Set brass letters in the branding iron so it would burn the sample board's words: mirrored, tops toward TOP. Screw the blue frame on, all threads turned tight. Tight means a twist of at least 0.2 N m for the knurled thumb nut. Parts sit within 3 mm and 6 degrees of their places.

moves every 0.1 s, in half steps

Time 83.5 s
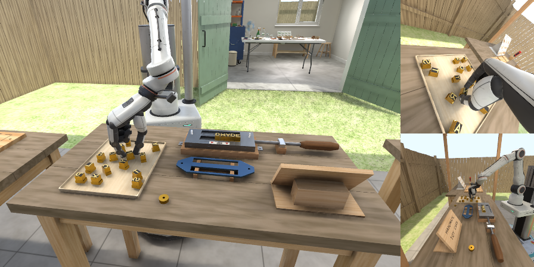C528 R439604411495600498411494454008t522546677i522587678m509562605r486557594l470556584e454491522

Rt500504500i500495500
Rt500499500i500498500
Rt500503499i500496499m500500499r500500499
Rt500509497i501492497m500500496r500500496l500500497
Rt501513496i502489496m500499495l501500496
R500496500m500500495r500500496
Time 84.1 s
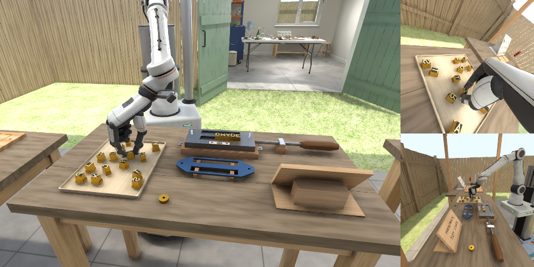C528 R439604411495600498411494454005t521547676i522585678m509562602r486557591l470556582e454491522

R500484500t501513497i502489497m500500495r500500496l501501496
R501468502t501512497m500500495r500500496
R505446503500498500500m500500496r500501496l500501497
R516430507502494499500m500500496r500501496l500501497
R550436513502480496500m500500496r500501496l500501497
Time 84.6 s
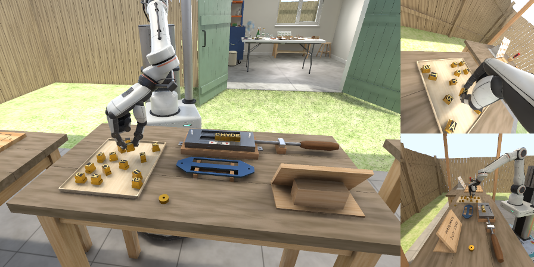C528 R441593412495600498412494453004t522548676i523585678m509562596r486557585l470557577e454490527

R586454519502466496500
R607470525503456497500m500500496r499501497l500501497
R616474526503452495500
R618482526505452493500m500501497r499502498l500501498
R621486526505452493500
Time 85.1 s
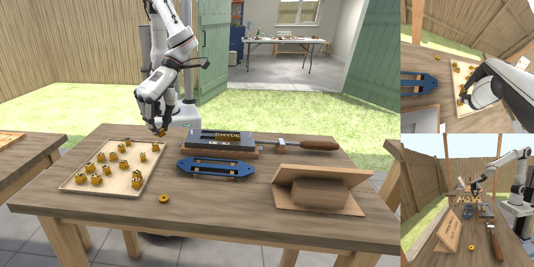C528 R469585417498600499436498423005t522548676i523585678m510562590r486559581l469559573e452489539

R621494526506452495500
R620498528506452495500m500501499r500502499
R611500524506454495500
R602500522503458495500
R584506519503466495500
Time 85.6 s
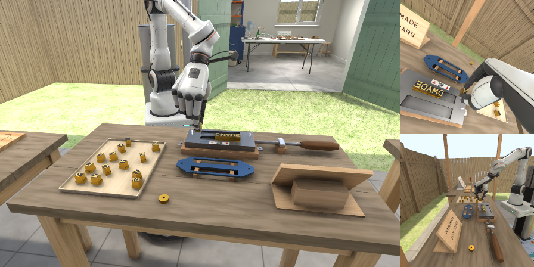C528 R500584424499600503474503403005t522548676i523585678m510564589r486561580l469559572e452489540

R565510516503474495500
R535516507502486496500
R510518502
R500514500
R498502501500500497500
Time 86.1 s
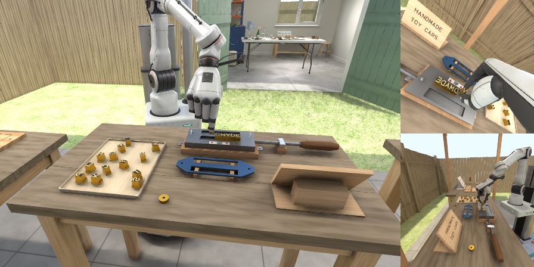C528 R509588426500600505486505401005t522548676i523585678m510564589r486561580l469559572e454489538

R498498501
hold
hold
hold
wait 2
R498516501500504500500
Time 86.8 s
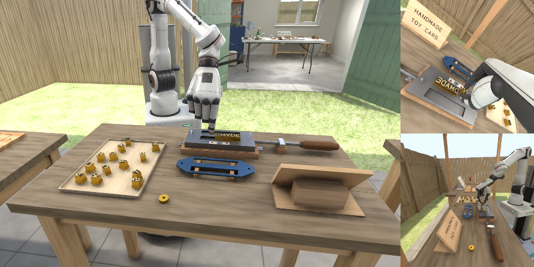C528 R509588426501600505486505401005t522548676i523585678m510564589r486561580l469559572e454489539

R498534504500508500500
R498530504500506500500
R498510501
R499502498t502512497
R499500496498500501500
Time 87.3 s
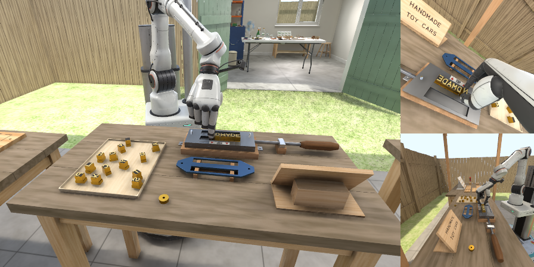C528 R509594426500600505482505402005t522548676i523585678m510564589r486561580l469559572e455489537

R499502498494500502500
R501502504488500502500
R501504507486500502500
R501506507487500500500
R501504504492500499500
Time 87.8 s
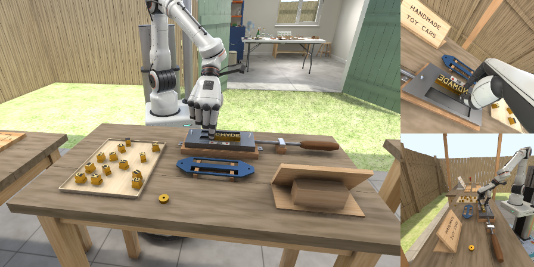C528 R510595427499600495482495402005t522548677i523585678m510564589r486561580l469559572e454489538

hold
hold
Rt502509497i501492497
Rt500503499i500497499
Rt500499500i500501500
Rt500499500i500501500
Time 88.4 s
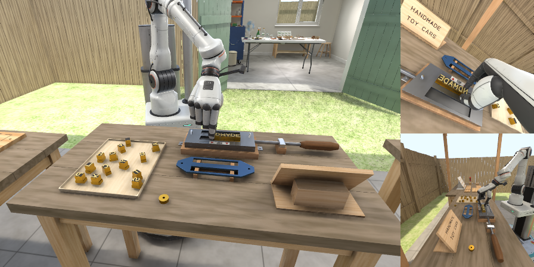C528 R510595427499600494482494402007t522547677i522586678m510564589r486561580l469559572e454489539

Rt500498500i500502500
Rt500498500i500502500
Rt500497500i499503500
hold
R498498501i500501500
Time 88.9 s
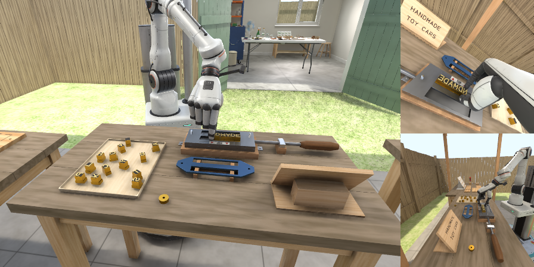C528 R510595427499600494482494402012t522544677i522589678m510564589r486561580l469559572e454489539

R498488501
R494474500t500497500i500502500m500499502r500499502l500499502
R473464499500492500500t500493500i499507500m500500503r501498506l499499502
R448464500500482500500m499498510r500498505l500497507
R425476498500476500500m499499506r500498509l500498504
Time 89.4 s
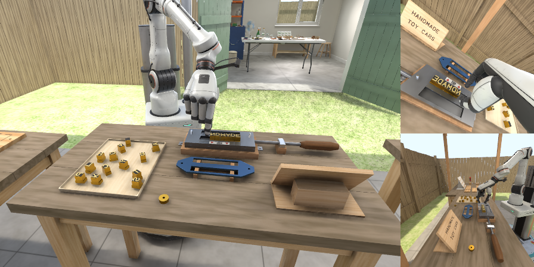C528 R505589426499600494488494401020t522538677i522595678m509563593r487559585l468558575e450489544

R411490496500472500500m499499510l502498508
R415498498500474500500m500500507r500499507
R428498498500478500500m500500507r500500503l501499505
R441498498500482500500r500500502
R442500496498482501500m500501502r500500501
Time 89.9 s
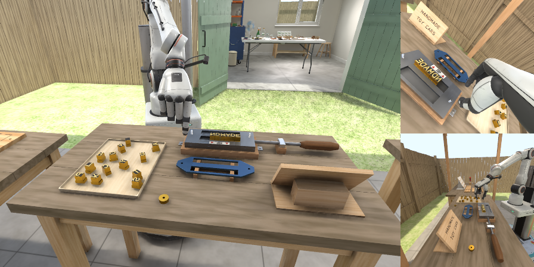C528 R484588425501600495511495401022t522536677i521597678m509561604r486557593l470555584e447489554

R441500498498482501500
R443500498500482500500l501500501
R443500498500482500500m500500501
R443500498500482500500
R441500498501480502500
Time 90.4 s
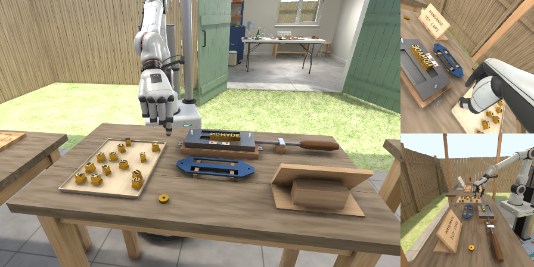C528 R469588425502600495527494404022t522536677i521597678m509562605r486557594l470555585e450489556

R435500497500478503500
R431500495498478501500
R425500495500476500500
R410502495500470500500
R397504495501466502500
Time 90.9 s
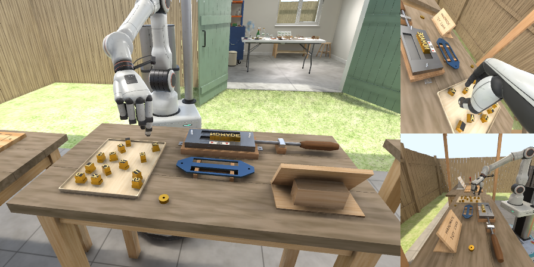C528 R449588423503600494549493413022t522536677i521597678m509562605r486557594l470555585e451489547

R398506494501468502500
R412512495501472502500
R438524497501480502500
R463532500501488502500
R486530502
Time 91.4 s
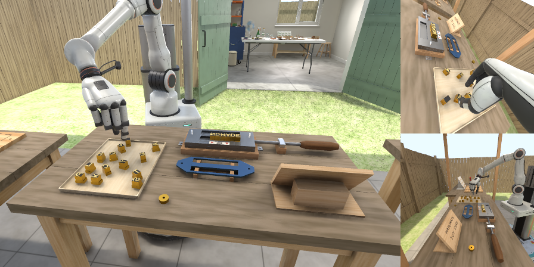C528 R429593422505600495567493426022t522536677i521597678m509562605r486557594l470555585e444490531

R496520501
R501510502501500502500
hold
hold
hold
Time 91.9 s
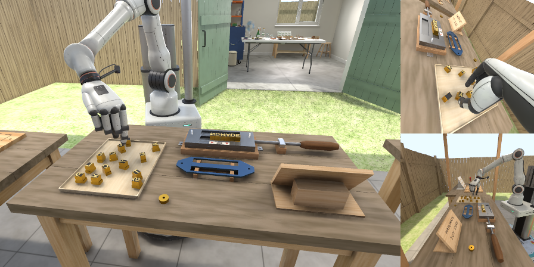C528 R428595422504600496567494426022t522536677i521597678m509562605r486557594l470555585e443490529

hold
hold
R501500502
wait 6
R498508501t500505500i500494500
R496520501500502500500
R496530501
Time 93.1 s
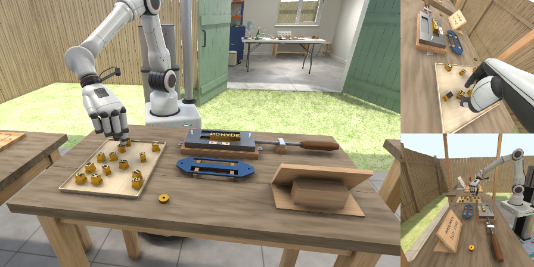C528 R428599422504600496567494426016t522540677i522593678m509562605r486557594l470555585e443490529

R497530500i500497499
R500526500t500506498i501493498m500500497r500500498l500501498
R500518503t500504500i500497500m499500500r499500500l500501500
R500508503i500498501m500500501r500500501
Ri500499501l500500501
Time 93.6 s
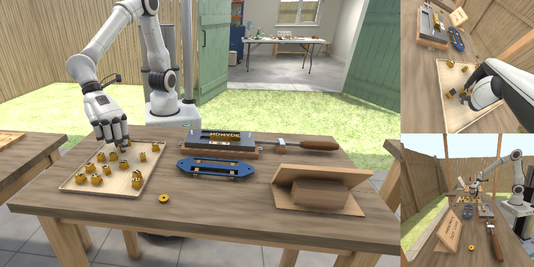C528 R428604422504600496567494426009t522545676i522589678m509561605r486557594l470556584e441491526

Rt499503500i500495500
Rt499504500i500494500
Rt500504500
Rt500502499i500497499r500500499
Rt501507498i501493497m500500497r500500497l501500498
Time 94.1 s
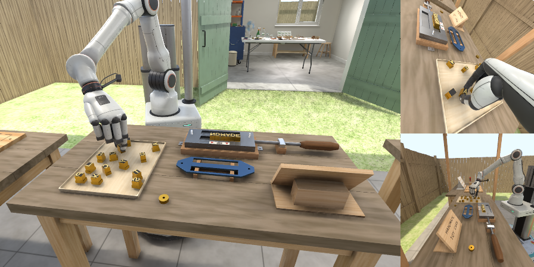C528 R428604422504600496567494426006t521546677i522585679m509562606r486557594l470556585e441491526

Rt502512497i502489496m500499495r500500496l501500496
R501500502t502513496i502489496r500500496
R501498502i502489497m500500495r500500496l501501496
R500488500m500500495r499500496l501501496
R500472500t501512497r499500496
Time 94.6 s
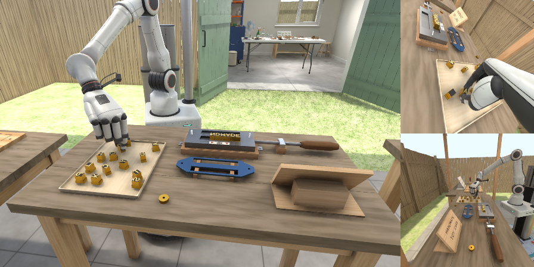C528 R428602422504600496567494426004t522547676i523584678m509562598r486557587l470557578e441491526

R504450502i502488496m500500496r500501496l500501497
R513434503500504500500m500500496r500501496l500501497
R544440505501514502500
R578456505503524503500m500500496r500501496l500501497
R597472507503530503500
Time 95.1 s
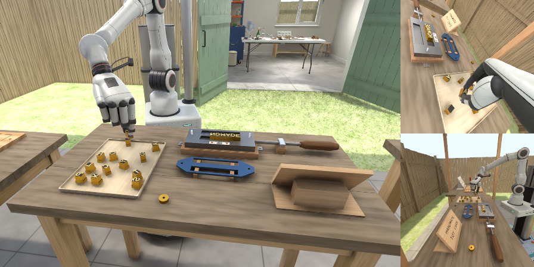C528 R439589423502600497556496417005t521547676i523584678m509562592r486558582l470558574e448489538

R601480509503532503500m500501497r499502498l500501498
R593486508503530500500
R583486506502526499500m500502498r499502499
R575488505500524500500
R575490505500524500500
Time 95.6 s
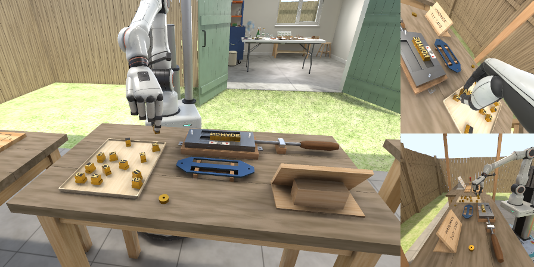C528 R463586424500600499533499406006t521547676i523584678m510564589r486560580l469559573e451489552

R572490505502524499500
R569492505503522500500
R569494505502522499500
R572496505503524497500
R573496506503524497500
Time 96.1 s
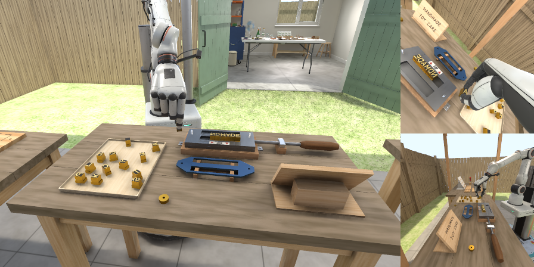C528 R482584426500600502512502401006t521547676i523584678m510564589r485560580l469559573e448489554

R576498504503524500500
R582500504503526500500
R582504504504528499500
R571506503503524497500t502513497i501489497r500501499
R549512503502516499500
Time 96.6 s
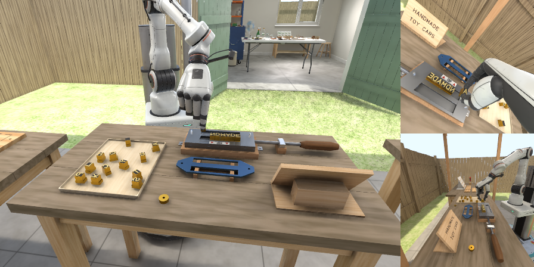C528 R503585427500600504489504401006t522547676i523584678m510564589r486561580l469559573e450489544

R524514504502508499500
R505514503
R497508500
R497502500
hold
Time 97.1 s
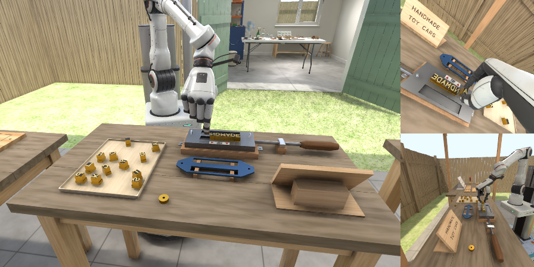C528 R505588427500600505487505401005t522548677i522585678m510564589r486561580l469559573e452489541

hold
hold
hold
R496498501
hold
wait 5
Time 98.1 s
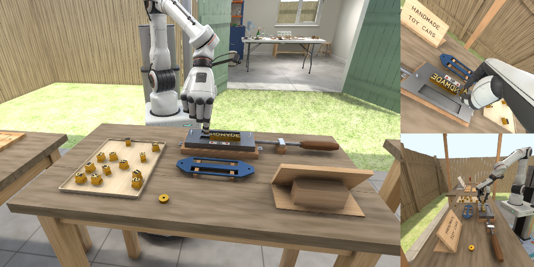C528 R505588427501600505487505401005t522548677i522585678m510564589r486561580l469559573e452489542

R500516500500502500500
R501532502500504500500
R501528502
R500510500
R497502497
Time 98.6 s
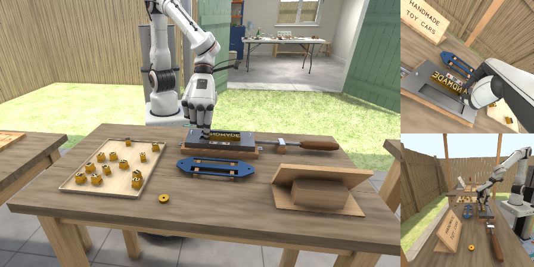C528 R505593427501600505485505401005t522548677i522585678m510564589r486561580l469559573e453489539

R496502495
R499502498493500501500
R501502504488500502500
R501504507486500502500
R502506506486500502500
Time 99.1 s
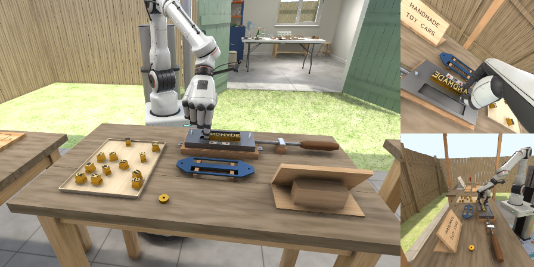C528 R505595427499600497485496401006t522547677i522584678m510564589r486561580l469559573e452489541

R501504504
hold
hold
Rt501509497i501491497
Rt500503499i500497499
Rt500499500i500501500
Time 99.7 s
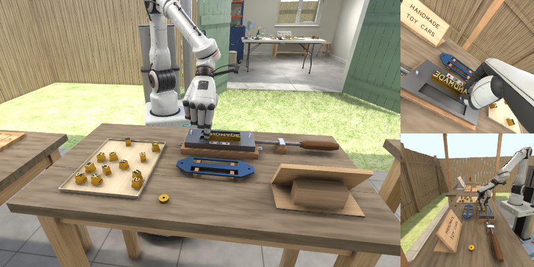C528 R506595427499600494485494401006t522547677i522585678m510564589r486561580l469559573e452489541

Rt500499500i500501500
Rt500498500i500502500
Rt500497500i500502500
Rt500495500i499504500
Rt500495500
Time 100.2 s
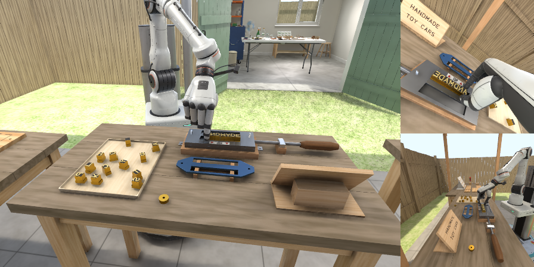C528 R506595427499600494485494401011t521544676i522588679m510564589r486561580l469559573e452489541

Ri500502500
Rt500497500
R498498501
R498488501r501500500l499500500
R494474500t500497500i499503499m500500503r501499502l499499502
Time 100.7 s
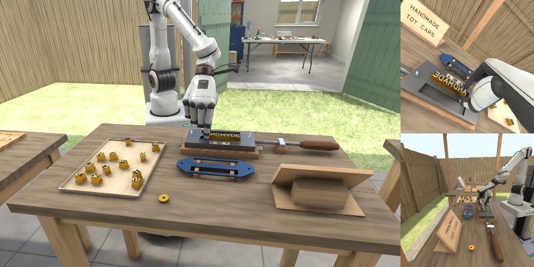C528 R506593427499600494485494401016t521540676i522590679m510564589r486561580l468559573e452489542

R475464495t500496500i499507499m499501506r500498506l499499504
R448464491500498500500m499499507r499498505l502497506
R420476486i500504500m500495508r499498509l502498508
R401488481500498500500m500498509
R391498479500498500500r500499507l501499506
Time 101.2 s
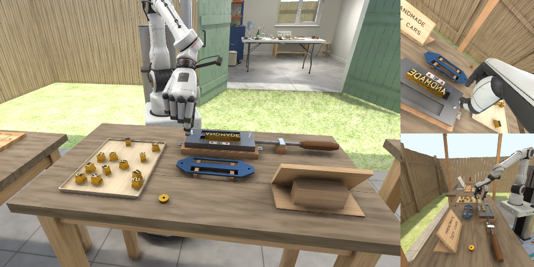C528 R487587423500600495487495401022t521536676i522597678m509561601r486558590l469556582e448489549

R385498479498496501500m500502505r500500503l500500503
R384500477r500500503l501500502
R384498477498498501500m500500502
R385500479l501500500
R385500479500498503500
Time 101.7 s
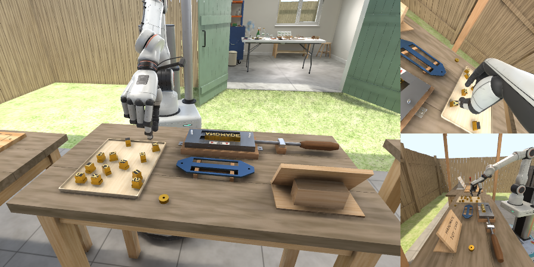C528 R456588417500600495490495401022t521536676i522597678m509562605r486558594l470556585e450489552

R384502477500496503500
R386500476
R388502479498498501500
R394502479498496501500
R404506482
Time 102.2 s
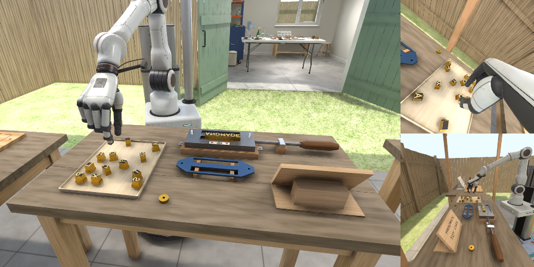C528 R426588411501600494493495400022t521536676i522597678m509562605r486558594l470556584e450489542

R416512484500498503500
R443522491
R466528494
R487526497
R497520500
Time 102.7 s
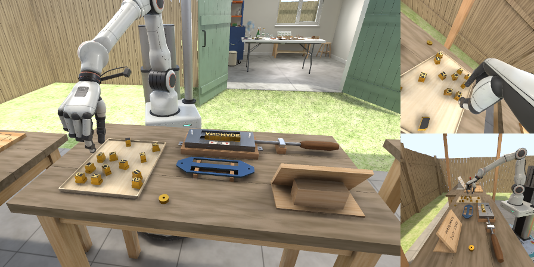C528 R415594408500600495494495400022t521536676i522597678m509562605r486558594l470556584e446489533

R501510502
hold
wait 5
R501500502
hold
R501498502
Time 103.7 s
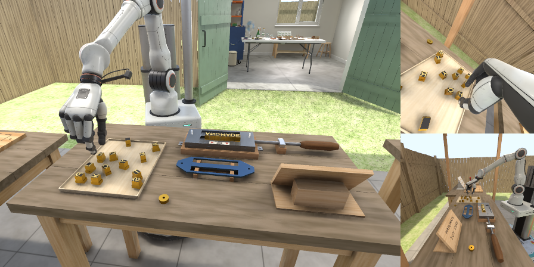C528 R415595408500600494494494400022t521536676i522597678m509562605r486558594l470556584e446489533

R501498502
hold
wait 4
R498510501500498500500t500504500i499496500
R498520501498496501500
R500530503t500504500i500496500
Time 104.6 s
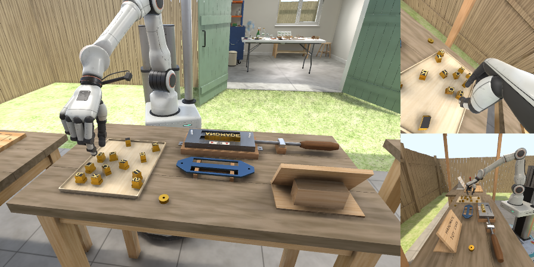C528 R415598408500600494496494400018t521539676i521595678m509562605r486558594l470556584e446490532

R501530502500498500500t500499500i500499500
R500526500t501503499i501496499m500500499r500500499l500500499
R498520501t500501500i500498500m500500501r500499500l500499500
R500510503t500503500i500496500
Rt500502501r500500501l500500501
